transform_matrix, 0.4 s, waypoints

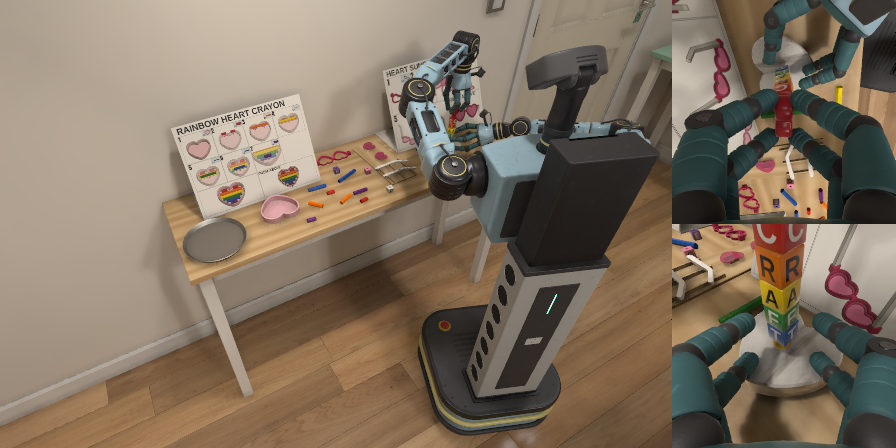R 539 38 57, 37 85 -36, 92 -40 0, 43, tips 19 -30 131, 19 30 131, -19 30 131, -19 -30 131. L 547 59 182, 0 0 -100, -98 -19 0, 8, tips 19 12 130, 19 -12 131, -19 -12 131, -19 12 131. Base. Camera -777 597 923, 73 -6 -68, -11 -99 -4
right matrix: 0.146 0.916 0.375 0.539 0.332 -0.402 0.853 0.038 0.932 0.000 -0.363 0.057; gripper: 0.043; thumb: 0.019 -0.030 0.131; index: 0.019 0.030 0.131; middle: -0.019 0.030 0.131; ring: -0.019 -0.030 0.131
left matrix: 0.190 -0.982 -0.001 0.547 -0.982 -0.190 0.005 0.059 -0.005 0.000 -1.000 0.182; gripper: 0.008; thumb: 0.019 0.012 0.130; index: 0.019 -0.012 0.131; middle: -0.019 -0.012 0.131; ring: -0.019 0.012 0.131
base: 0.000 0.000 0.000

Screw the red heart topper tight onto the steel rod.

right matrix: 0.149 0.917 0.370 0.539 0.340 -0.399 0.851 0.038 0.928 -0.001 -0.371 0.052; thumb: 0.019 -0.029 0.131; middle: -0.019 0.028 0.130; ring: -0.019 -0.027 0.131
left matrix: -0.324 -0.946 0.000 0.547 -0.946 0.324 0.005 0.059 -0.004 0.001 -1.000 0.184; gripper: 0.000; thumb: 0.018 0.000 0.125; index: 0.019 0.011 0.119; middle: -0.019 0.010 0.119; ring: -0.019 -0.012 0.118
